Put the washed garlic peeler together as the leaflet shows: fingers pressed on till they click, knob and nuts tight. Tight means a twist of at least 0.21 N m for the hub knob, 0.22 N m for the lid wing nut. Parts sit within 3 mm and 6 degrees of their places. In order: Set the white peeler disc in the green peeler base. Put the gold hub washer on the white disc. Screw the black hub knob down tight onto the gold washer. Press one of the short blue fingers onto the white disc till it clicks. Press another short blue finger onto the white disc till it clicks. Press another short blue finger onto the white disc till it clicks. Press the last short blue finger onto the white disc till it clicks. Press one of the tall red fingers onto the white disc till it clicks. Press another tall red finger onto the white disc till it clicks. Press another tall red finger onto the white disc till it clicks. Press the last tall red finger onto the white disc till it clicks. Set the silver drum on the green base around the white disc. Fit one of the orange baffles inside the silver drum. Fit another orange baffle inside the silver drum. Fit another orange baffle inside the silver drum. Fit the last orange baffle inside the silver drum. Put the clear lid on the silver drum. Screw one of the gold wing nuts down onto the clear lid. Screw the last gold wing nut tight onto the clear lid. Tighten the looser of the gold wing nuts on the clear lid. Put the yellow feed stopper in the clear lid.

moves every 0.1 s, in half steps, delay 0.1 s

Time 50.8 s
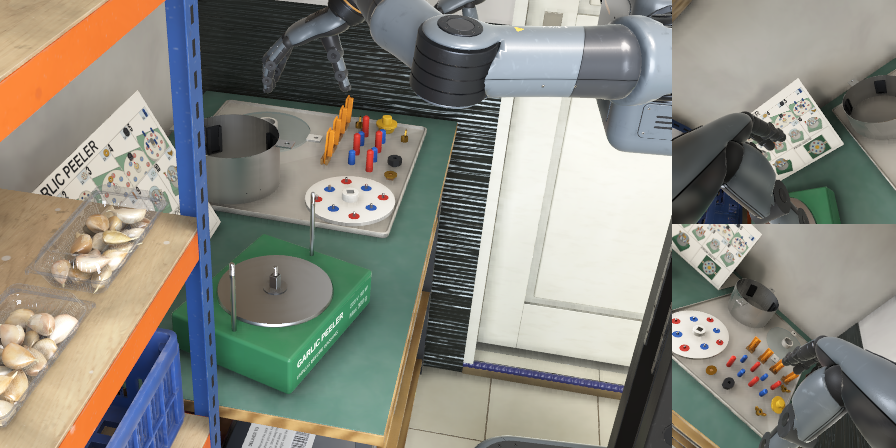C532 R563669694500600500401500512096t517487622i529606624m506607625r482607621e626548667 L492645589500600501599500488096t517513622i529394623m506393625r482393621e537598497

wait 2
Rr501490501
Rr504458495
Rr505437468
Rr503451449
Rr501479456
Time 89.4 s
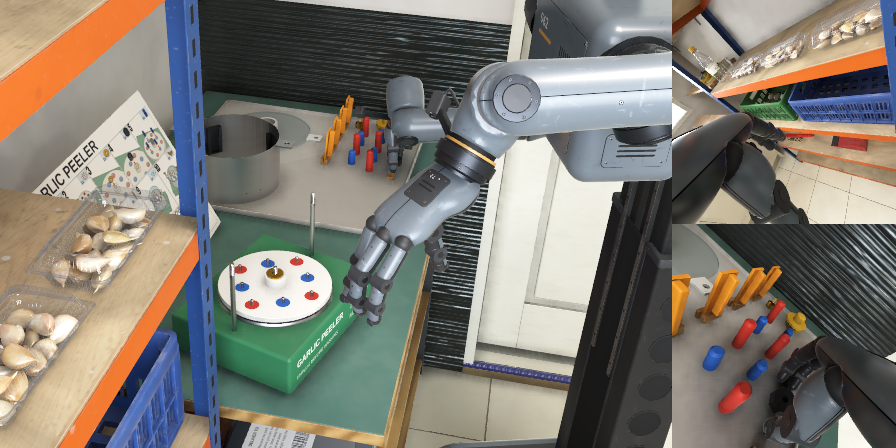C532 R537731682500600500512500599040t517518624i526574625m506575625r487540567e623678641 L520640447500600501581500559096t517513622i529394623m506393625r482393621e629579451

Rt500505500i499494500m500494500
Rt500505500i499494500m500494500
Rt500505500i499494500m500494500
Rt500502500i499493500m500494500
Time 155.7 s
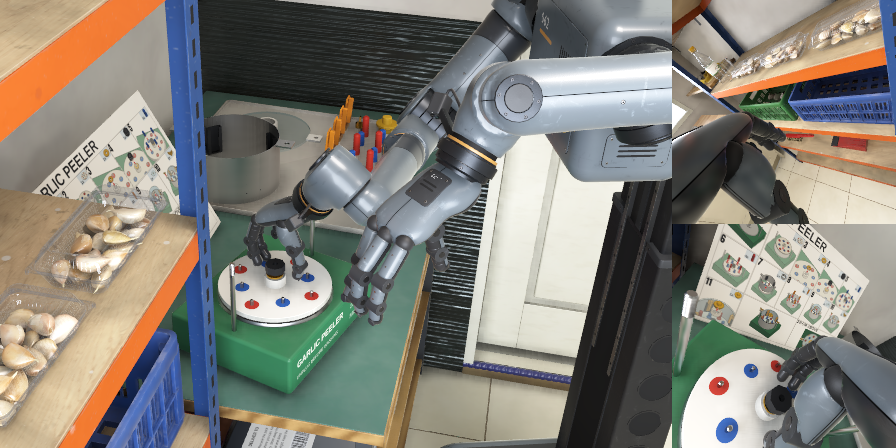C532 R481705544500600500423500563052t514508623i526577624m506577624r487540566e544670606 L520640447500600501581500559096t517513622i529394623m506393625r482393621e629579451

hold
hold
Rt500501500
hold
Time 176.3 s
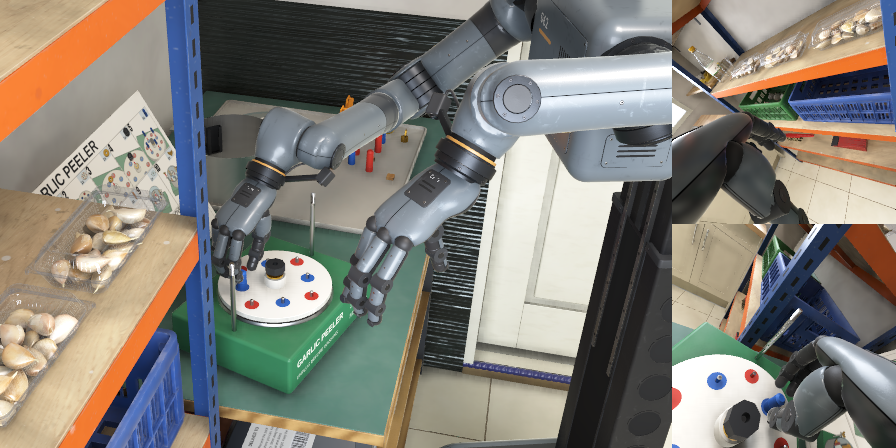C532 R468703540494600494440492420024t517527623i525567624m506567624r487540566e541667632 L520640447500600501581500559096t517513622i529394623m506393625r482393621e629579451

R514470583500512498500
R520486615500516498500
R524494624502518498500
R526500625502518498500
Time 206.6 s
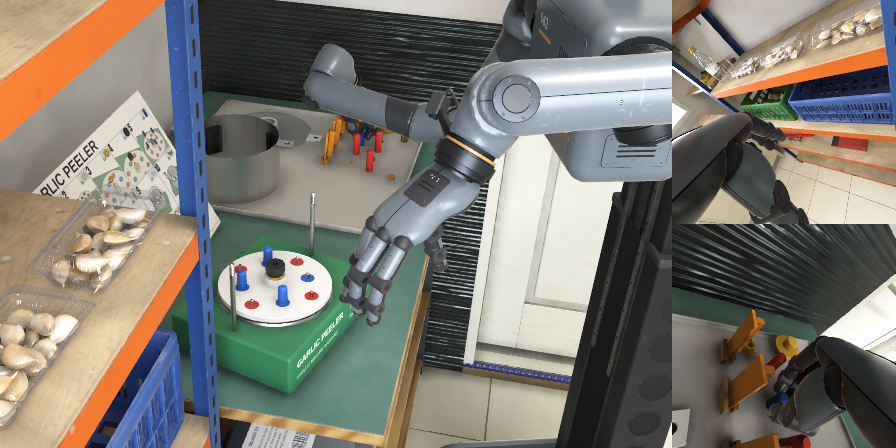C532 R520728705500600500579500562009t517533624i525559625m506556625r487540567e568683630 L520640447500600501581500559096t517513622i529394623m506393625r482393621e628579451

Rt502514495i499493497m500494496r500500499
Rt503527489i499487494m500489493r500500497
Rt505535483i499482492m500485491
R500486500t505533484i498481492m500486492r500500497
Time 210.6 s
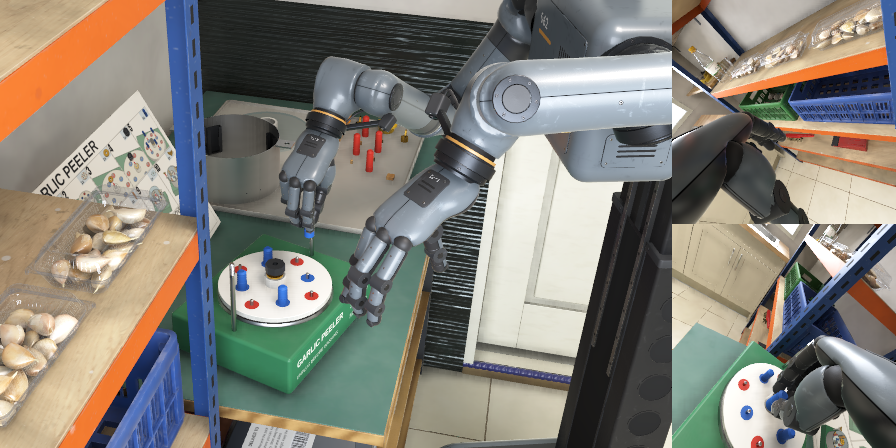C532 R494690549496600495452494413003t516536623i525559625m506554624r486543556e561680633 L520640447500600501581500559096t517513622i529394623m506393625r482393621e628579451

R498520498
R498508502
hold
R500500500
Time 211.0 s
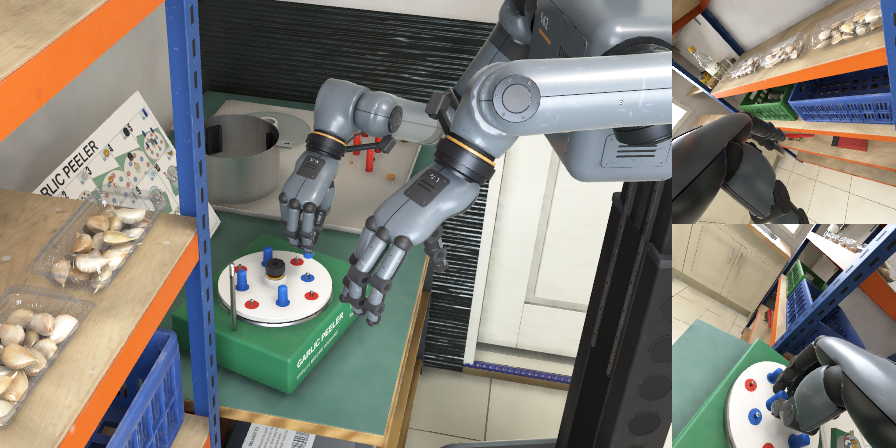C532 R494696547495600495451493413003t516536623i525559625m506554624r486543556e562681632 L520640447500600501581500559096t517513622i529394623m506393625r482393621e628579451

hold
hold
R499518504496500499500t506531485i498478490
R499534506493500496500
R499538506
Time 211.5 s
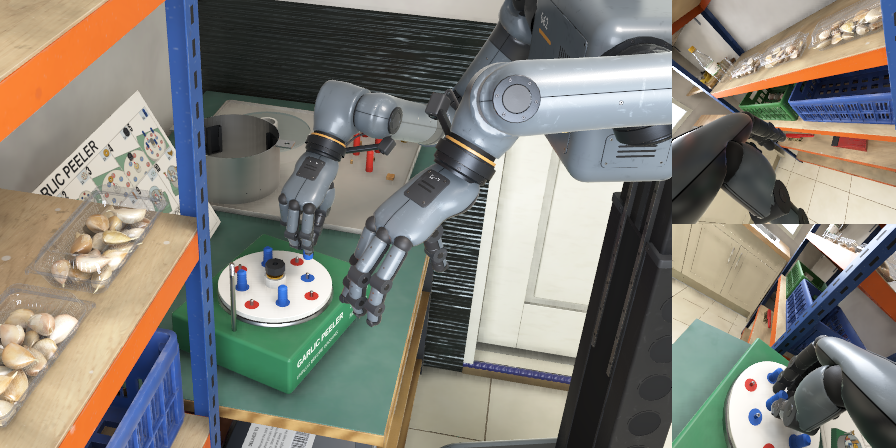C532 R494698547496600493451492413003t516536623i525559625m506554624r486543556e564681633 L520640447500600501581500559096t517513622i529394623m506393625r482393621e628579451

R500532502498500500500
R502526500
R502522500
R500520500
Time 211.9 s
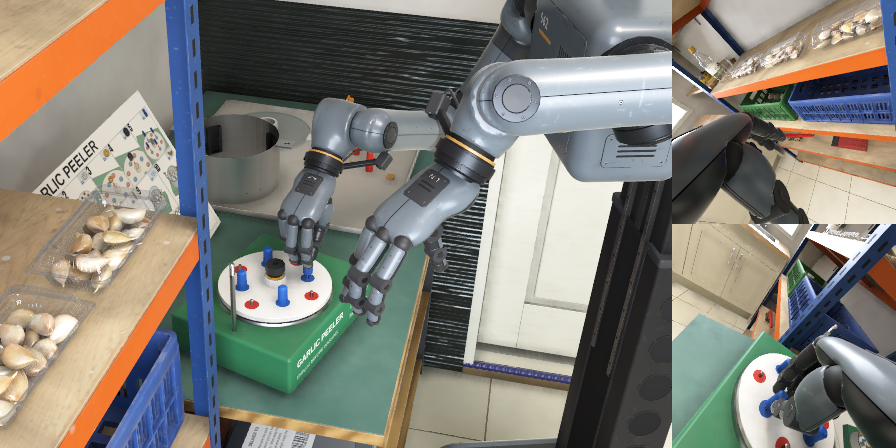C532 R494704547497600491451491413003t516536623i525559625m506554624r486543556e566682634 L520640447500600501581500559096t517513622i529394623m506393625r482393621e628579451

R500518500
R500520500
R500526500
R500528502 L498502500
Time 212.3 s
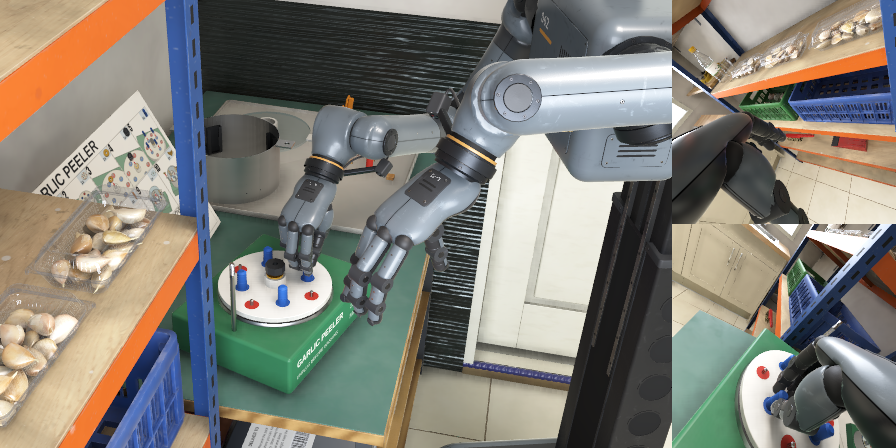C532 R494707547496599491451490413003t516536623i525558625m506553624r486543556e567682634 L521639447499600500581500559096t517513622i529394623m506393625r482393621e628579451

R500526500t505532484i498481492m500485491
R500518500
R500510500
R500500500
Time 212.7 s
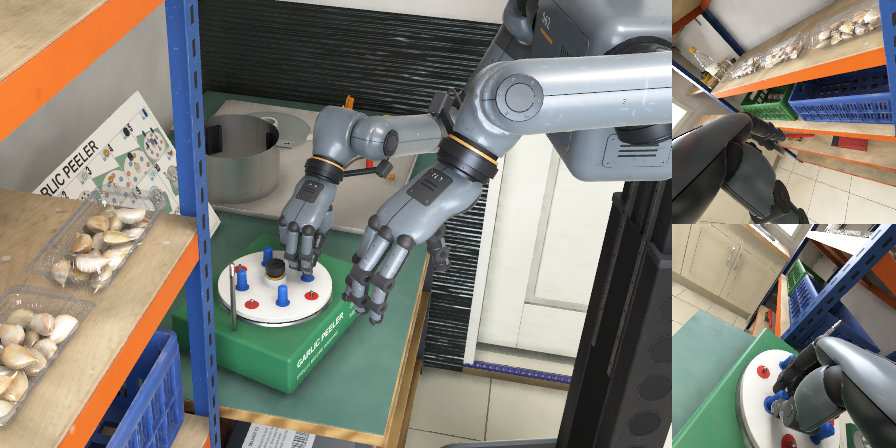C532 R494707547496599491451490413003t516536623i525559625m506553624r486543556e567682634 L521640447500600501581500559096t517513622i529394623m506393625r482393621e629579451

R500492500
R500492500
hold
hold
Rt502517494i499490497m500492496
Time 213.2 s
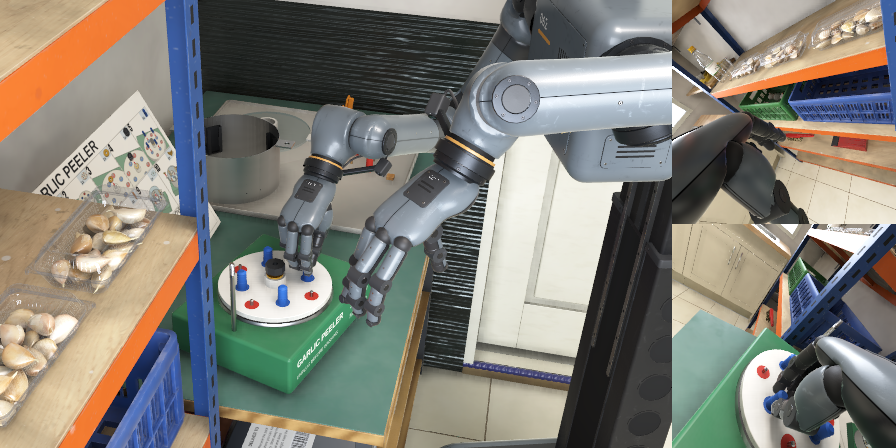C532 R494707547497600491451491413003t516536623i525559625m506554624r486543556e567682634 L520640447500600501581500559096t517513622i529394623m506393625r482393621e629579451

R500492500t500499500i500499500m500499500
Ri500501500m500501500 L500500502
Rt500499499i500501499m500502499
Rt500499499i500502499m500502499
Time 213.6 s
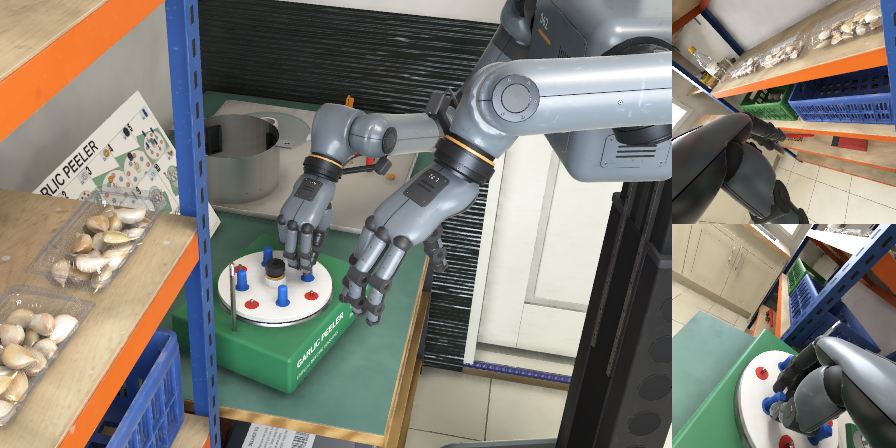C532 R494706547497600491451491413008t516533623i525561625m506555624r486543556e567682634 L520640447500600501581500559096t517513622i529394623m506393625r482393621e628579451

Rt500499500i500502500m500503500 L502500500
Rt500492500i501508500m500512500r500498504
Rt501493501i501506500m500512500r500497506 L502500498
Rt501496501i500503500m500507501r500498507
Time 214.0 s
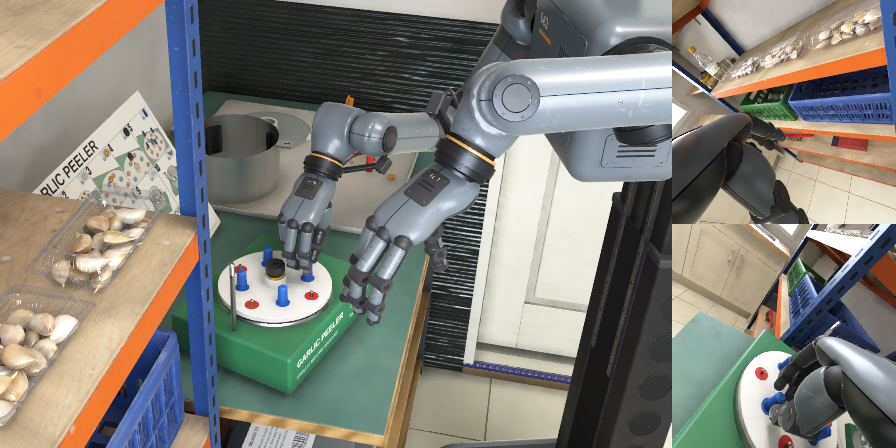C532 R494706547497600491451491413019t516529623i525566625m506563624r487542558e567682634 L520640447500600501581500559096t517513622i529394623m506393625r482393621e628579451

R502500500r500499506
Rm500499500r500500504
R500500500
R500484502r500500501
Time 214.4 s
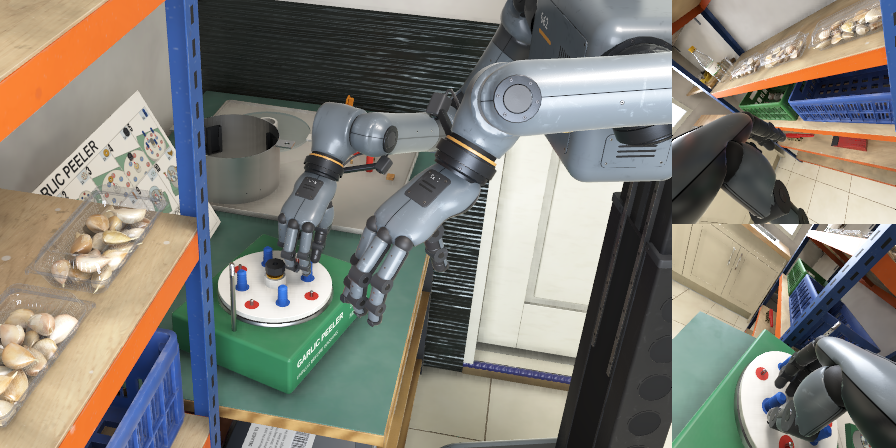C532 R494706547497600491451491413024t517527624i525567625m506567625r487540566e567682634 L520640447500600501581500559096t517513622i529394623m506393625r482393621e629579451

R499456504r500500501
R494430517500506500500
R485410540500512500500
R476404560500518498500
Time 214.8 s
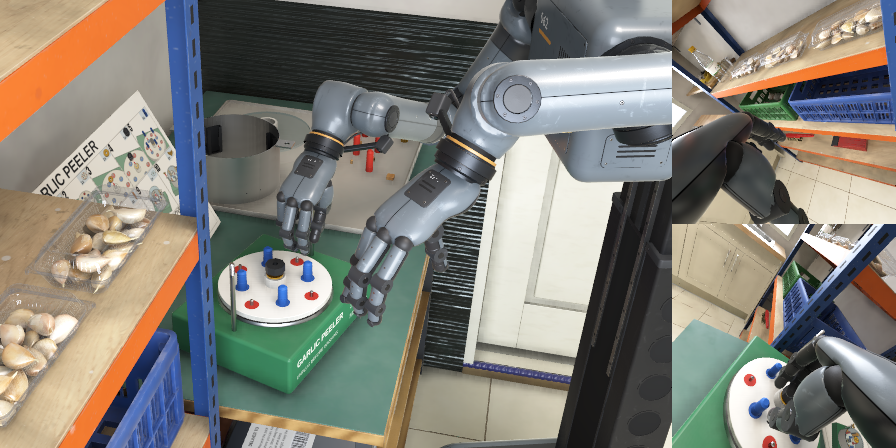C532 R492691552496600491447491416024t517527624i525567625m506567624r487540567e563680635 L520640447500600501581500559096t517513622i529394623m506393625r482393621e629579451

R471412577502524498500e481488512
R465440595502528498500e496492520
R462474608502534498500e514496530
R464500617502536498500e529500535
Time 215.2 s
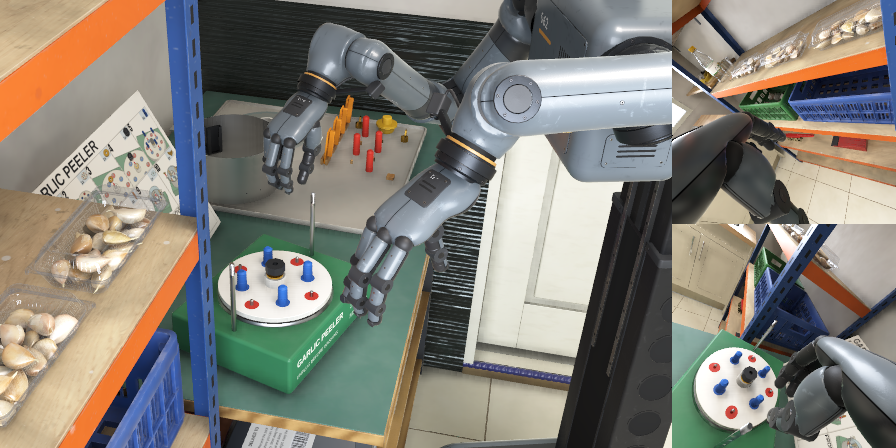C532 R486678568495600493433492426024t517527624i525567625m506567624r487540567e561679638 L520640447500600501581500559096t517513622i529394623m506393625r482393621e629579451

R469512622502538498500
R475516623502540498500
R479518622502540498500
R485518622502540498500
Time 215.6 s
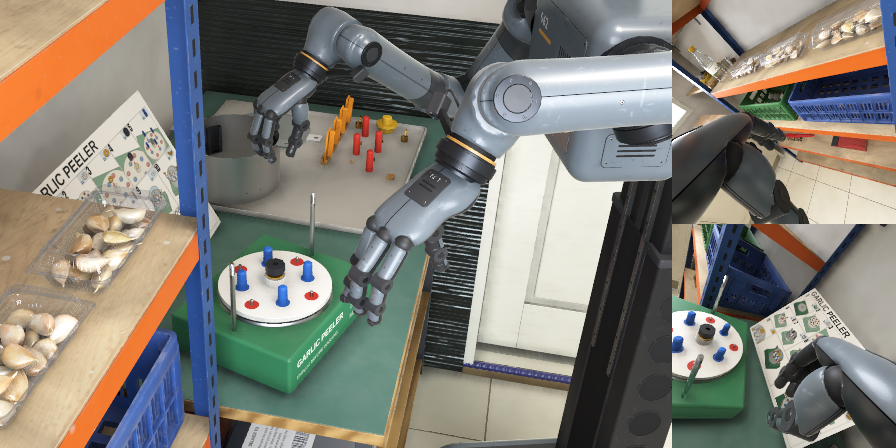C532 R479681599495600495412493452024t517527624i525567625m506567624r487540567e571679648 L520640447500600501581500559096t517513622i529394623m506393625r482393621e629579451

R492520621502540498500
R502522621502542498500
R512524621502542498500
R523526620502542498500
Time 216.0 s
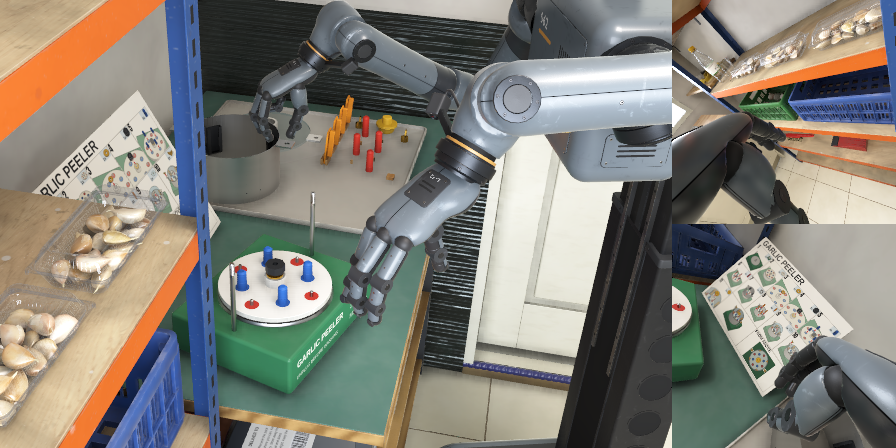C532 R479686626495600498402495482024t517527624i525567625m506567624r487540567e582679652 L520640447500600501581500559096t517513622i529394623m506393625r482393621e629579451

R534530616500542498500e562506499
R545532610500540498500e567506492
R557532605502540498500
R563532602502540498500 L500500500
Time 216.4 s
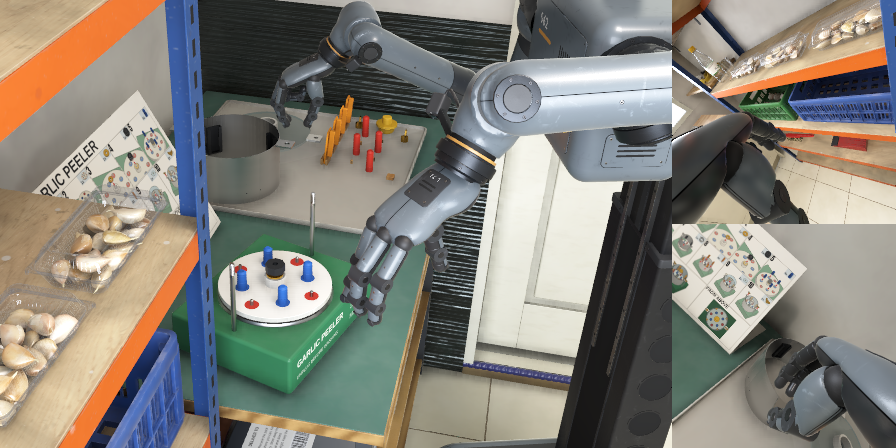C532 R487692648496600499400496509024t517527624i525567625m506567624r487540567e593680652 L520640447500600501581500559096t517513622i529394623m506393625r482393621e629579451

R568532599501538496500
R571534596501538496500
R574536592500538498500
R579536589500536498500
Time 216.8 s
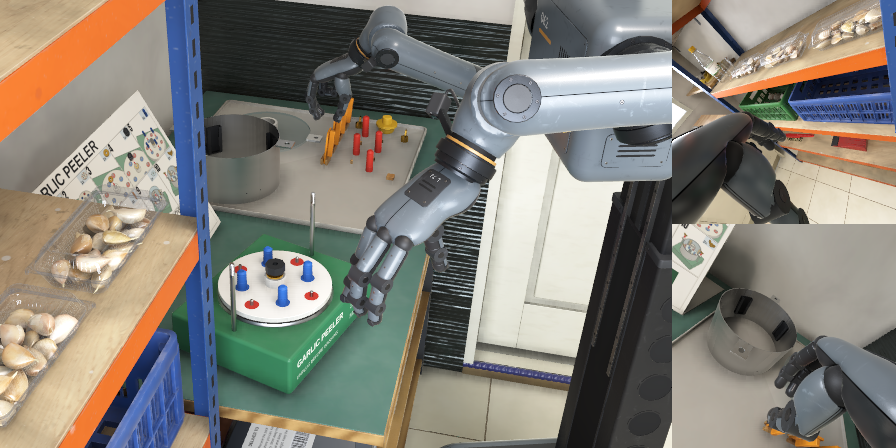C532 R505700672498600500409498541024t517527624i525567625m506567624r487540567e612680647 L520640447500600501581500559096t517513622i529394623m506393625r482393621e629579451

R583534586500534498500
R584534584500534498500
R584534582500534498500
R570534565500528498500
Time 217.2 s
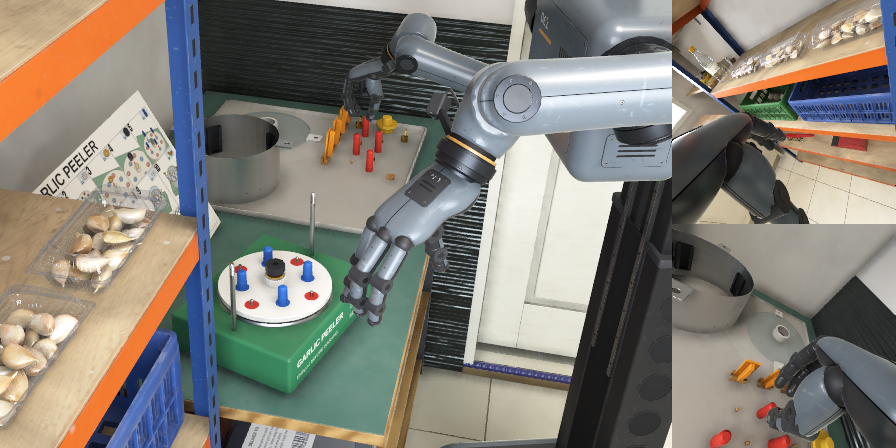C532 R523707691499600500423499564024t517527624i525567625m506567624r487540567e623678641 L521640447500600501581500559096t517513622i529394623m506393625r482393621e629579451

R542536540500518498500
R518530518500508498500
R507516506
R500506500
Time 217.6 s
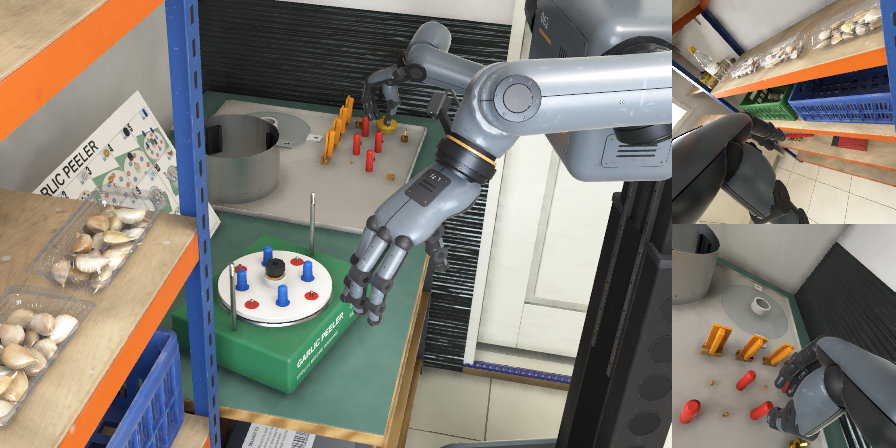C532 R529713697500600500428500570024t517527624i525567625m506567624r487540567e626678638 L520640447500600501581500559096t517513622i529394623m506393625r482393621e629579451

R500502500
hold
hold
R498522502e508494512
R497542503e510490519
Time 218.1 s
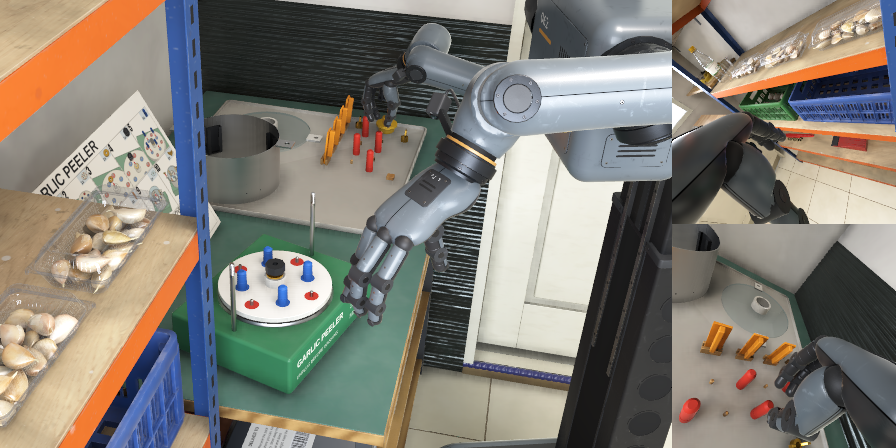C532 R529714697500600500428500570024t517527624i525567625m506567624r487540567e626678638 L521640447500600501581500559096t517513622i529394623m506393625r482393621e629579451

R497548503e505494507
R498542502e499502496
R500526500e499504494
Re500502498
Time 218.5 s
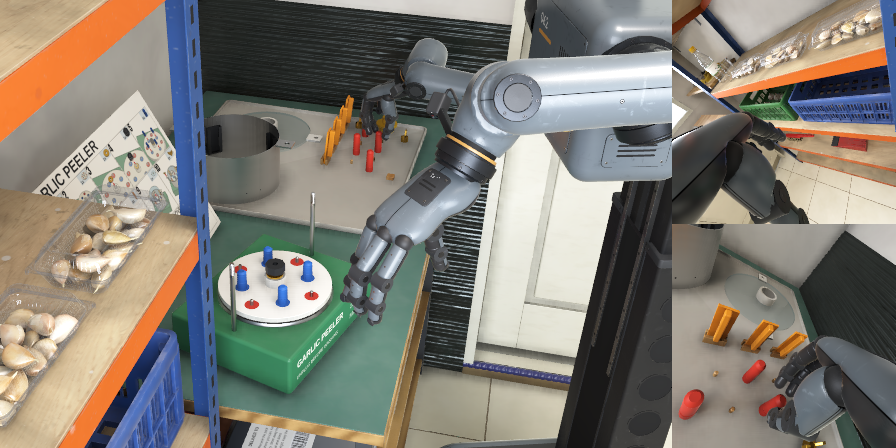C532 R529723698500600500428500570024t517527624i525567625m506567624r487540567e627677640 L520640447500600501581500559096t517513622i529394623m506393625r482393621e629579451

hold
hold
R500500500500502500500t500503500i500496500m500497500
Rt500505500i499493500m500495500
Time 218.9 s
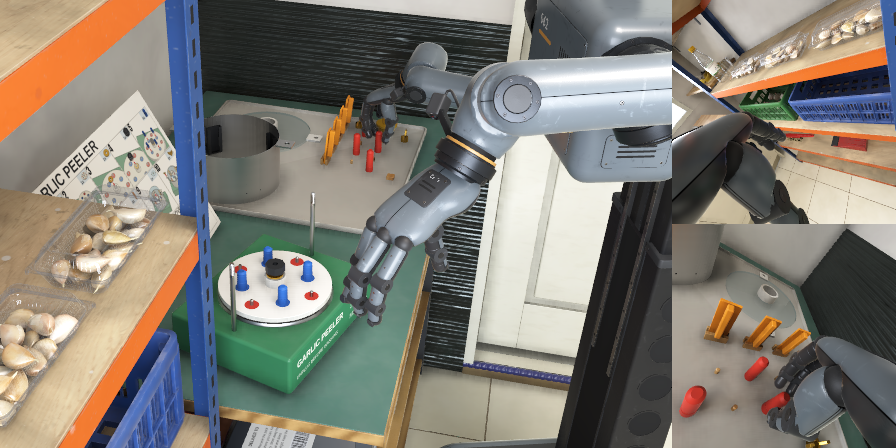C532 R529724698500600500428500570024t517527624i525567625m506567624r487540567e627677640 L520640447500600501581500559096t517513622i529394623m506393625r482393621e629579451

Rt500505500m500495500
Rt500505500i499493499m500495500
Rt500505500i499493499m500495500
Rt500505500m500495500
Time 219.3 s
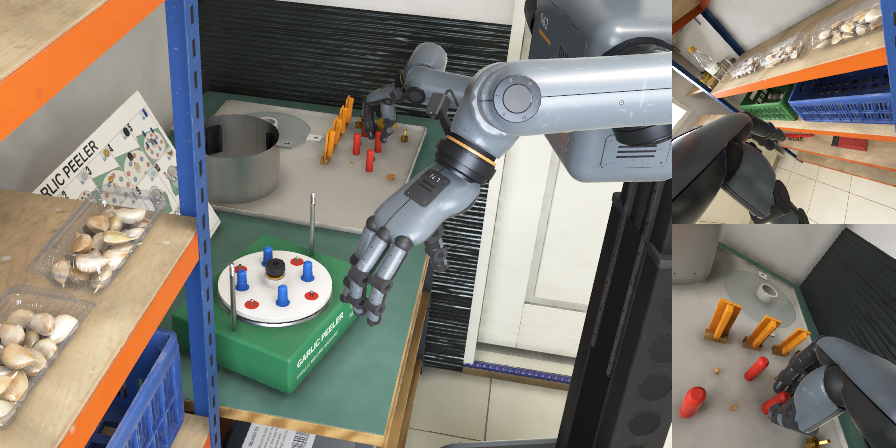C532 R529724698500600500429500570010t517533624i525559625m506560625r487540567e627677640 L520640447500600501581500559096t517513622i529394623m506393625r482393621e629579451

Rt500500499i500501500m500495500
Rt501509497i500496498m500497498
R500500500t502523492i499490496m500492495r500500497
Rt503527489i499487495m500490494
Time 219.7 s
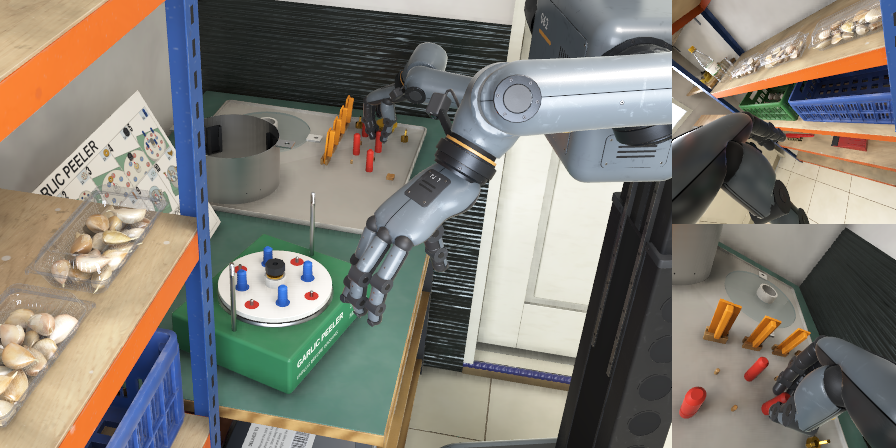C532 R529724698500600500429500570007t517534623i524557624m506557625r487540567e627677640 L520640447500600501581500559096t517513622i529394623m506393625r482393621e629579451

R500494500t503525490r500500497
R498474500i499487495m500488494r500500497
R493448494500498500500r500500497
R477428474500496500500r500500497
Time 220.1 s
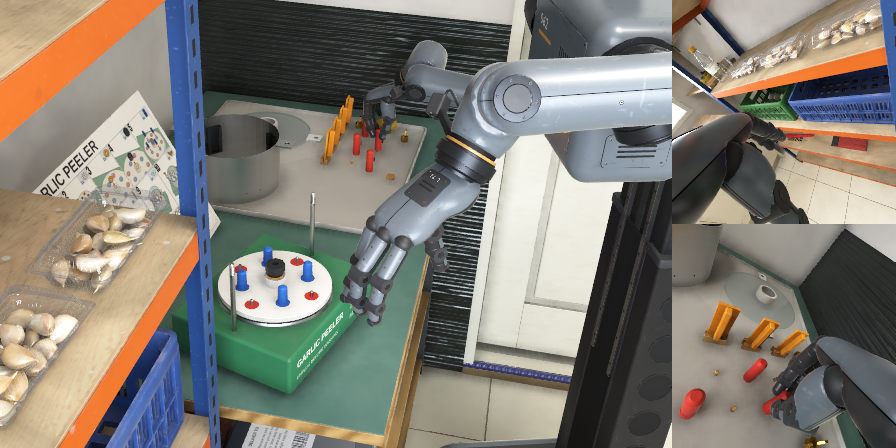C532 R529722698500600500429500570005t517536623i524557624m506558624r487540563e627677640 L520640447500600501581500559096t517513622i529394623m506393625r482393621e629579451

R455422453500492500500
R437434435500488500500t504525490i499486495r500501497
R427448424500488500500t504528487i499485493m500486492
R422460419500488500500t505531485i499483493m500484492r500501498
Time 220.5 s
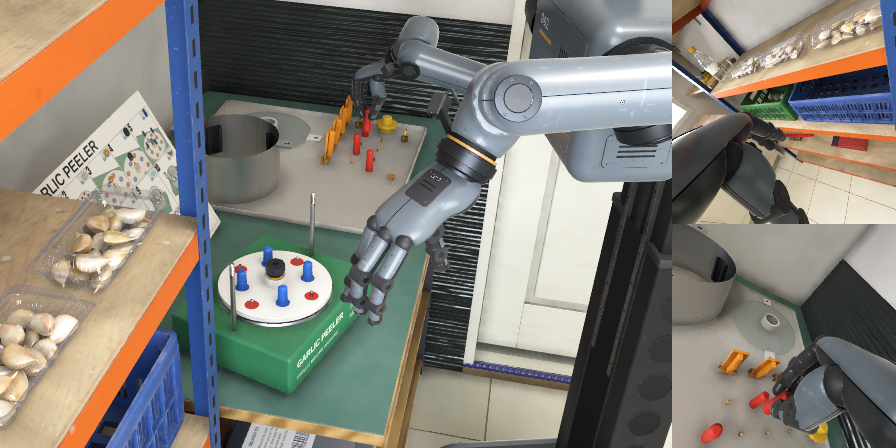C532 R520706688499600500425499566005t517536623i524556624m506558624r487541559e622678644 L521640447500600501581500559096t517513622i529394623m506393625r482393621e629579451

R422462417500486500500t505533484i499482492m500484491r500501498e435512516
R424464418500486500500e431510515
R424464416500486500500r500501499
R425464414500486502500
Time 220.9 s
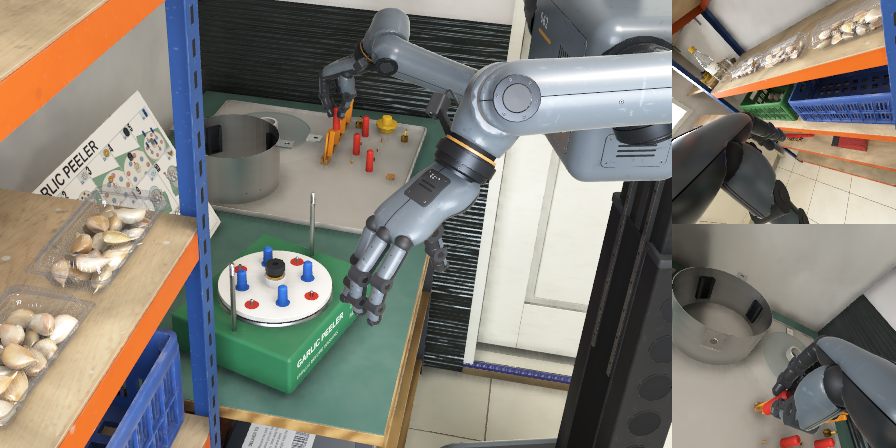C532 R503698670499600501419499558004t517536623i524556624m506558624r487542557e607681647 L520640447500600500581500559096t517513622i529394623m506393625r482393621e629579451

R425464414502486502500
R427468412500484500500
R428474408500484502500
R431480405500484502500
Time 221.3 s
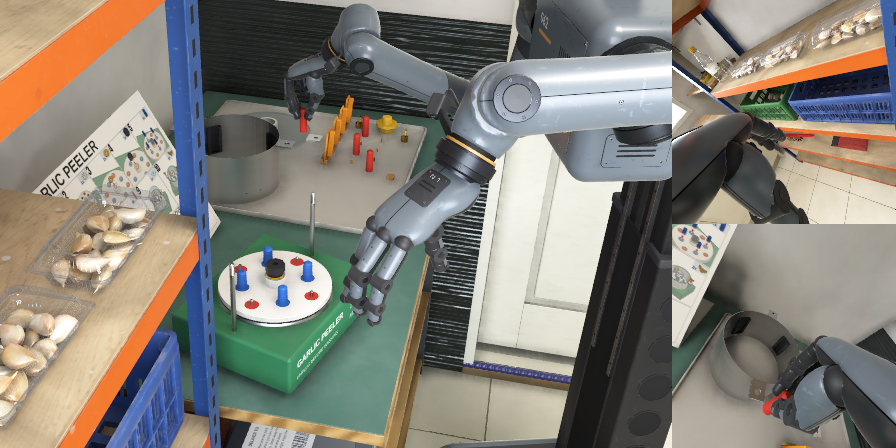C532 R486690651499600501413498549004t516536623i524556624m506558624r486543556e588683646 L520640447500600501581500559096t517513622i529394623m506393625r482393621e629579451

R436482402500482502500
R440482399500482502500
R445484398500482502500
R448486394500482502500
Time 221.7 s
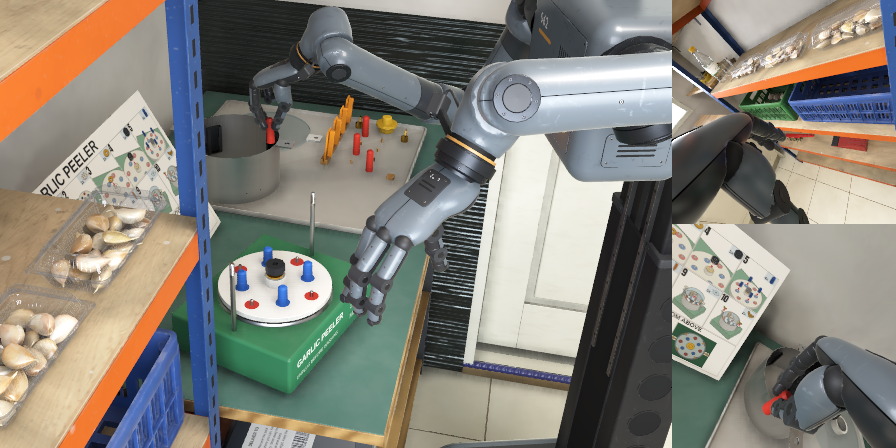C532 R470686626497600501407497536004t516536623i524556624m506558624r486543556e568681639 L520640447500600500581500559096t517513622i529394623m506393625r482393621e629579451

R452486391500482502500e439486468
R461486391500480502500t505531485i499489495m500480489
R469488389500478502500
R478488385500478502500
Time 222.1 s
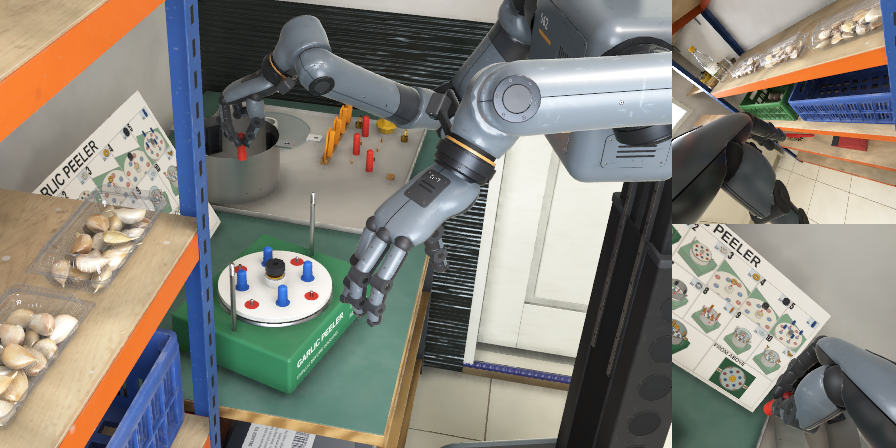C532 R460683602497600501402496522001t516538623i524551623m506560625r486543556e555678630 L520640447500600501581500559096t517513622i529394623m506393625r482393621e629579451

R487488382500478502500t505527487i499491496m500480490
R498490381499478504500t505526488i499492496m500481490e469484466
R510494381499478504500t504523490i500494497m500482491e467480482
R520494383500478502500t504524489i499493497e469480483
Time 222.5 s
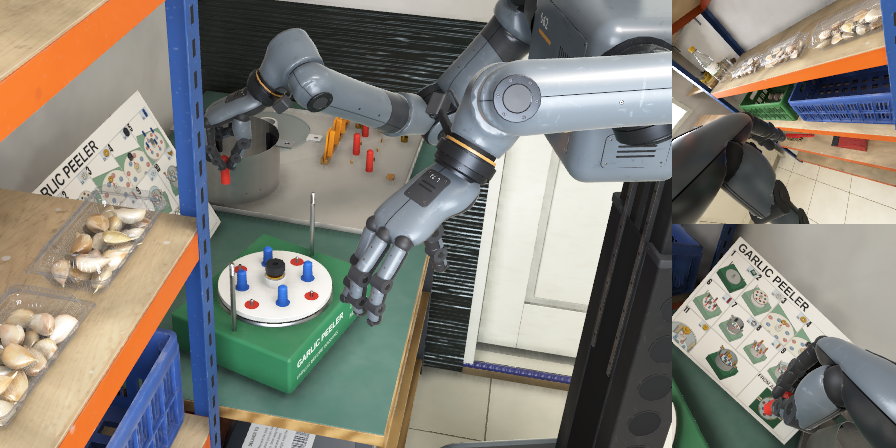C532 R458681576495600501400495505001t517538623i524551623m506560625r486543556e548674623 L520640447500600501581500559096t517513622i529394623m506393625r482393621e629579451

R525496387498478502500t504527487i499491496m500480489e469478481
R531496386498476502500t505530485i499489495m500478488e466474486
R537498387500476502500e467472482
R543500391500478502500e468470479
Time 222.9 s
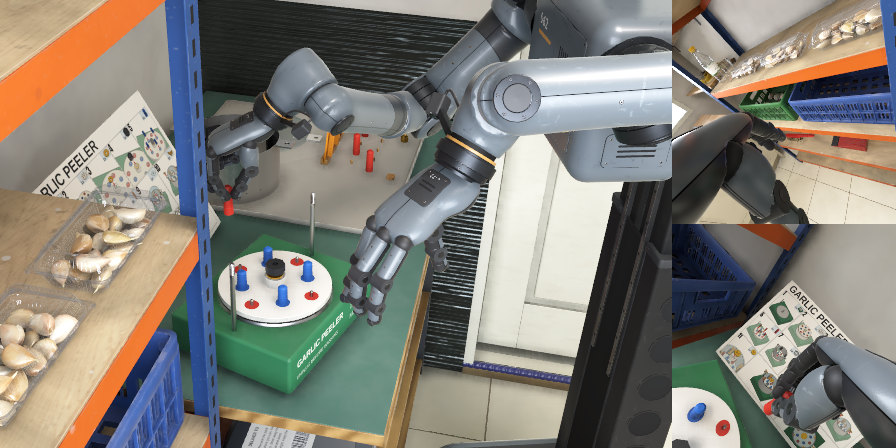C532 R464680550493600500401493488001t517538623i524552623m506560625r486543556e541668619 L520640447500600501581500559096t517513622i529394623m506393625r482393621e629579451

R544504395498480500500i499490495e470470477
R536526420498484500500e479480485
R524548448498488500500e498498491
R511556476e509510498
